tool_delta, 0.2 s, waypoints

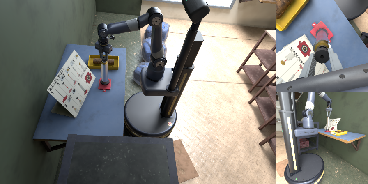R -145 924 1067, 0 100 0, 91 0 -41, 32. Base. Camera 1938, 9 77 64, 99 -11 0

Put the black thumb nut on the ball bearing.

R500501501499500550468 B500500500
